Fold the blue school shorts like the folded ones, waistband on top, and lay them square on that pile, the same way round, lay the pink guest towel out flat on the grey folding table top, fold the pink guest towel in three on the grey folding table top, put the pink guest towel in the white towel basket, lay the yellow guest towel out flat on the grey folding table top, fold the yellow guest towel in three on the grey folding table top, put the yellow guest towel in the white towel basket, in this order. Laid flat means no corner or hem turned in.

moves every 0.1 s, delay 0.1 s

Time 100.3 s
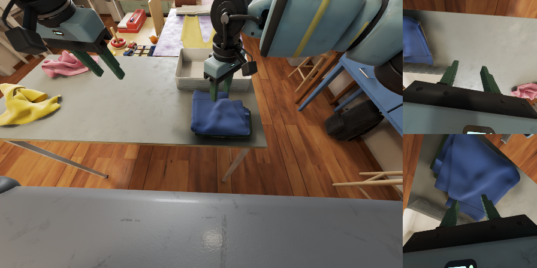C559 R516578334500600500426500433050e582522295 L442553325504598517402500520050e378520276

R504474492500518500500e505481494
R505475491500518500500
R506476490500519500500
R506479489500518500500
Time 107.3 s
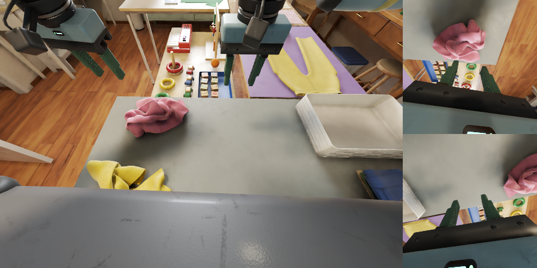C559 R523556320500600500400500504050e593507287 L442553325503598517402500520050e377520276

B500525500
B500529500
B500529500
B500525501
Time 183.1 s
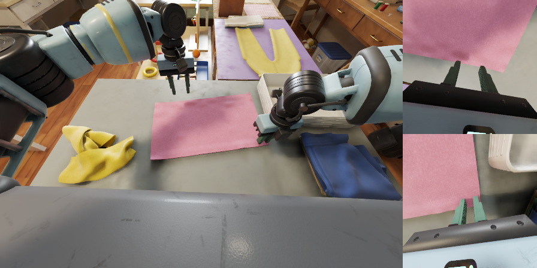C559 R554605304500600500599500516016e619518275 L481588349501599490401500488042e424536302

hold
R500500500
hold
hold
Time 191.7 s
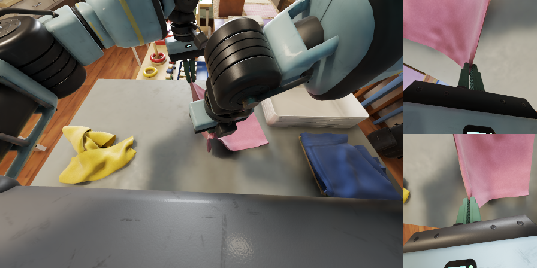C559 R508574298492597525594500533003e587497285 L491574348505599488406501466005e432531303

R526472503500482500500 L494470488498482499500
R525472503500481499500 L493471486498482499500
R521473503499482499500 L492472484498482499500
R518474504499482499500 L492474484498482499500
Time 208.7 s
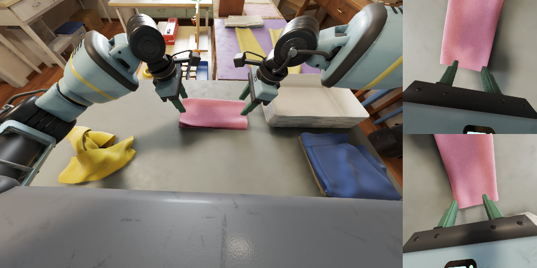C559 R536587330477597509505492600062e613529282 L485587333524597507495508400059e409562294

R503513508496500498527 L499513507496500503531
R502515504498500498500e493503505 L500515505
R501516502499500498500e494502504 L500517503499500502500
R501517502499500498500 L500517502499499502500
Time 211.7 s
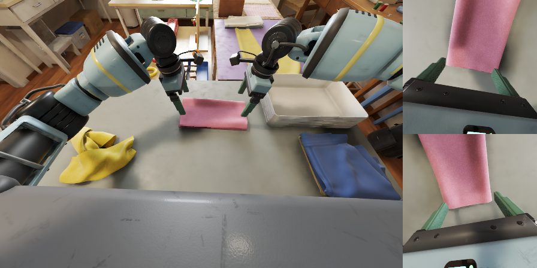C559 R538591338483598500505500600104e606531287 L485591341518598499495500400104e415561297

R500494508 L500494509
hold
hold
hold
R500505497500500499460 L501505497500500501460
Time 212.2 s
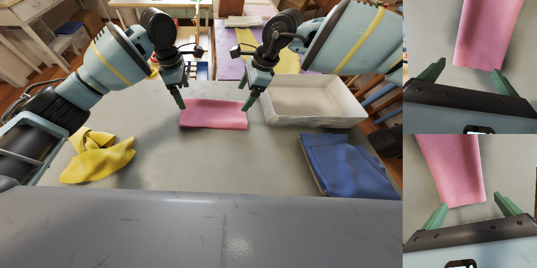C559 R538589341483598500505501600104e604530288 L485589344517598499495500400104e418559298

R500511495 L501511494
R500515493500499499500 L501515491500500502500
R501516492500499498500 L500516490500499502500
R500516491500499498500 L500516490500499502500
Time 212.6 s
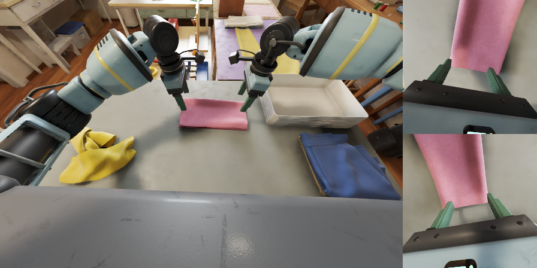C559 R538593339484599500505500600068e604532288 L485593341516599499495500400073e417561297

R500517492500499498500 L500516490500499502500
R500515493501499498500 L501514491500499502500
R500512494 L501513493
R500507496500500499500 L500507496500500501500
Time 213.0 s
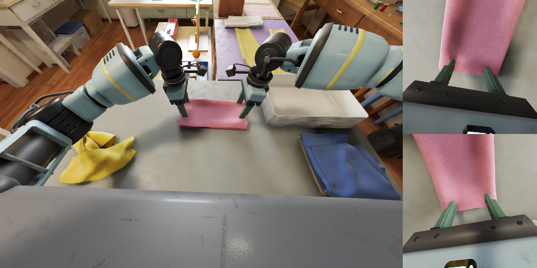C559 R538600336487599501503500600064e605534287 L485600337513599499497500400064e416565295

hold
hold
hold
R500501500 L500501500
R500503500 L501503500
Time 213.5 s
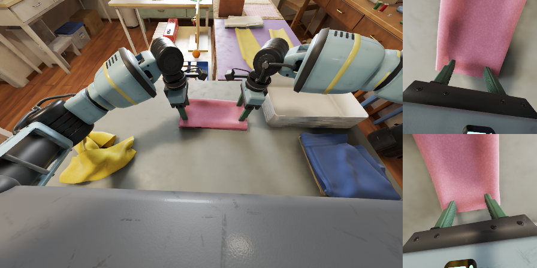C559 R538602335488599501503500600064e605535287 L485602336512599499497500400064e416566295

R500504500 L501504500
R499504500 L501504500
R499504500 L500504500
R500504500
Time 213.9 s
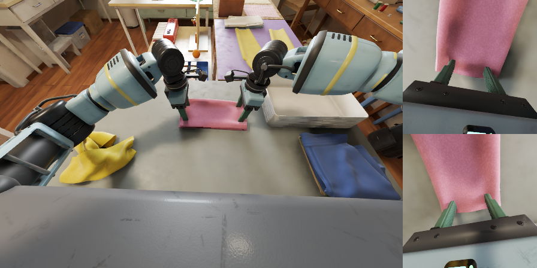C559 R538603335488599501503500600064e605536288 L485603336512599499497500400064e416567295

L500503499
R500503500 L501504500
R500504500
hold
hold
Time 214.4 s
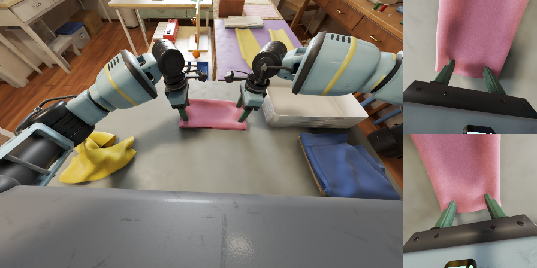C559 R538604335488599501503499600064e605536288 L485603337512599499497500400064e416567295

hold
R500504500500500500490 L500504500500500500490
R500504500500500500490 L501504500500500500490
R500504500500500500490 L500504500500500500490
R500504500499500500490 L500504500500500500490
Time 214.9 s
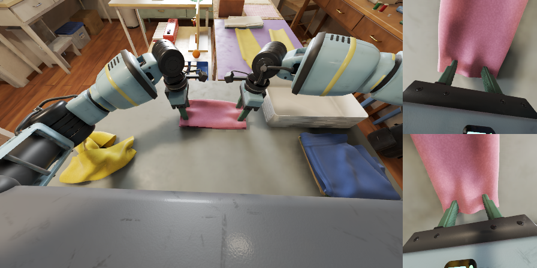C559 R537604335488599501503499600054e605536288 L486603337512599500497500400055e416567295

R500504500499500500490 L500504500500500500490
R500504500500500500490 L500504500500500500490
R500505500500500500490 L500504500500500500490
R501505500500500500490 L500505501499500500490
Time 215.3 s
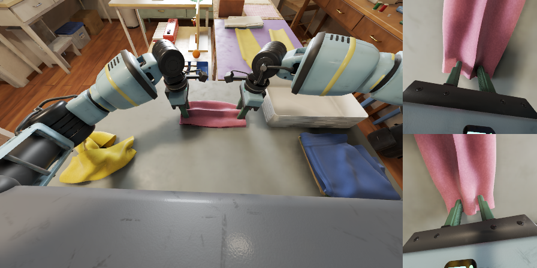C559 R537604335488599501503499600035e605536288 L486603336512599500497500400036e416567295

R501505500500500500490 L499505501499500500490
R501504500499500499490 L499504501500500500490
R501505500499500499490 L499505500500500500490
R501505501500500500491 L499505501500500500490
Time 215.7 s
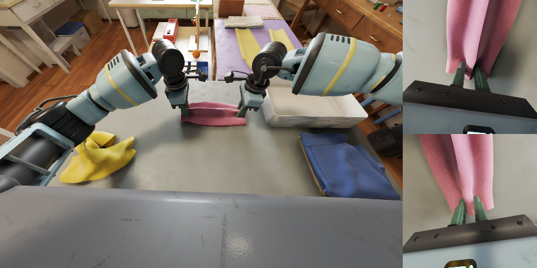C559 R537604335488599501503500600018e604536288 L486603336512599500496500400021e416567295

R501505500500500500492 L499505501500500501491
R501505500500500500492 L499505501500500501492
R500505501500500500493 L499506501499499500492
L499505501499499500492
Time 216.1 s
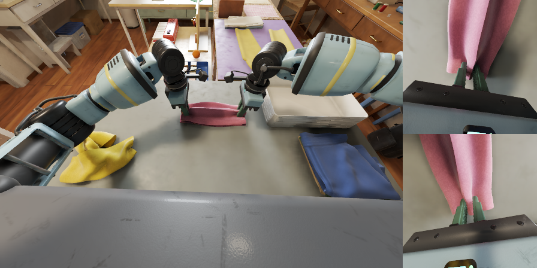C559 R537604335487599501503499600014e605536288 L486602336512599500496500400016e416567295

hold
R501504500
hold
R501505501 L499505501
hold
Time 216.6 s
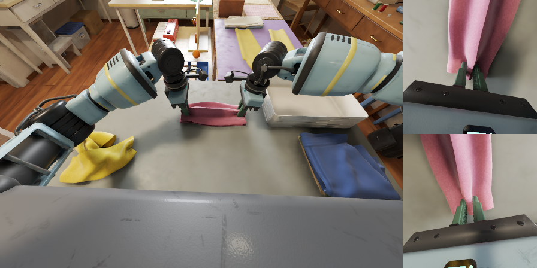C559 R537604335487599501503499600014e605536288 L486602336513599499497500400015e416567295

hold
L499505501
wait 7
R501497501499500499500 L498497501
R501488501 L498489501
R500480501 L499483501500499501493
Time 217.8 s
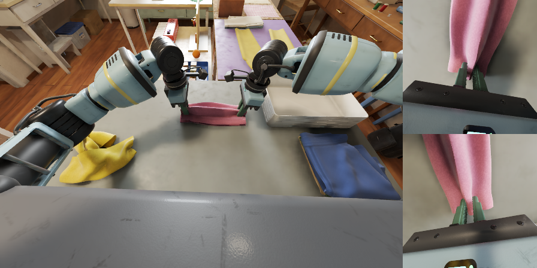C559 R537602335488599500503500600013e605536288 L486600336512599499497500400013e416566295

R501475501 L500478501500499501494
R502473501 L501473501500499500494
R503472501499499499500 L501473501
R504471502 L502472501e502480507
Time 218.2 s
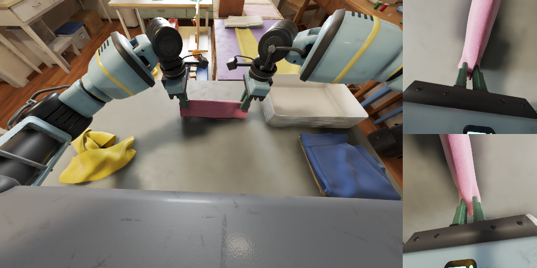C559 R538591335488599500503500600013e605531287 L486591336512599500498500400013e417562297

R504471504500499500500 L504472502500499500500e501473508
R506473504 L506473503e502471507
R506475504500499500500 L507475503500499500500e504472506
R506478504 L506478502e504474505
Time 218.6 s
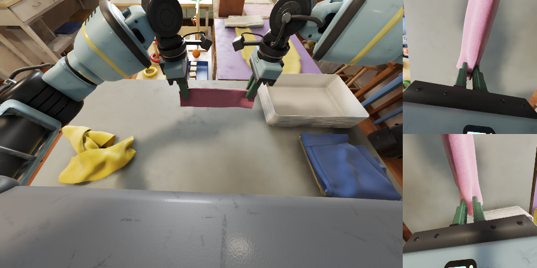C559 R540579336488599500502500600013e605526286 L488578337512599500498500400013e418552300

R505482503 L505482502499499500500e503477503
R503489502 L503489502e501485501
L501496501500499500500
L500501500
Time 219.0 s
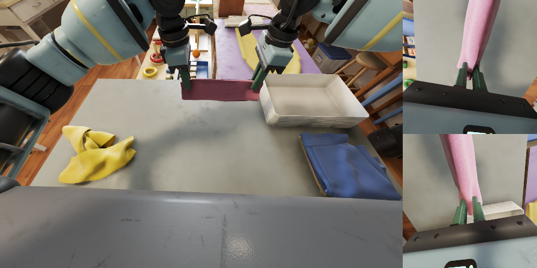C559 R542572337488599500501500600013e605522286 L490572338512599500499500400013e420542301

hold
hold
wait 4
B500498500
B500494500
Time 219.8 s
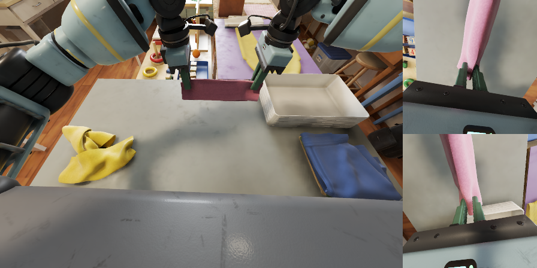C559 R542572337489599500501500600013e605522286 L490572338512599500499500400013e420542301

B500490500
B501487500
B501483500
B501480501
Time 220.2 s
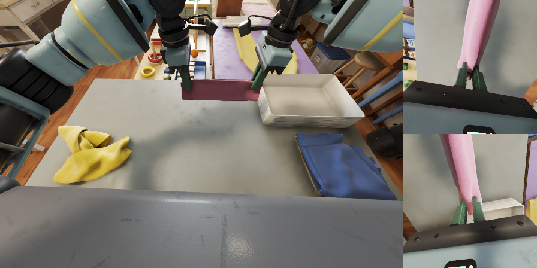C559 R542572337489599500501500600013e604522286 L490572338512599500499500400013e419542301

R501500500 B501476501
B501473500
B501471500
B501469501
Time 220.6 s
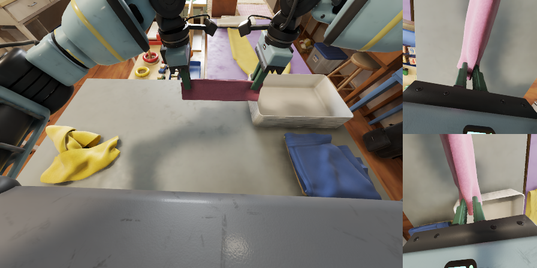C559 R542572337489599500501500600013e604522286 L490572338512599500499500400013e418542301

B502467501
B502465501
B502463501
B501462501
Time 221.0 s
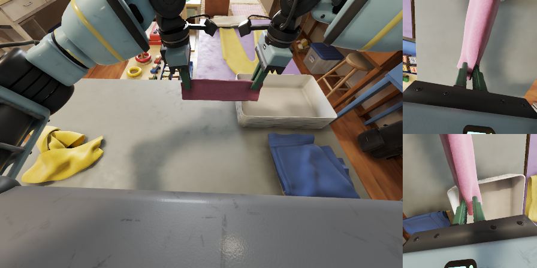C559 R542572337489599500501500600013e604522285 L490572338512599500499500400013e418542301

B501462500
B501462500
B502462501
B502462501
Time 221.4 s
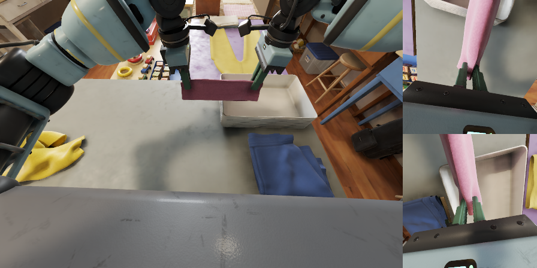C559 R542572337489599500501500600013e603522286 L490572338511599500499500400013e418542301

B502463501
B501464500
B501465500
B501467501
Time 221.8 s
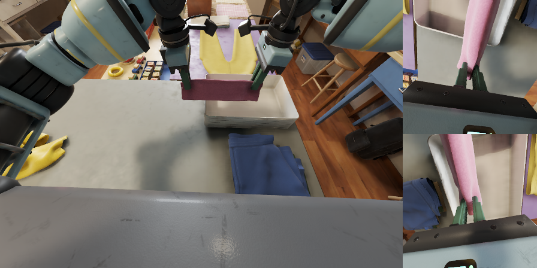C559 R542572337489599500501500600013e603522286 L490572338511599500499500400013e418542301

B502470501
B502472501
B501475500
B500478500
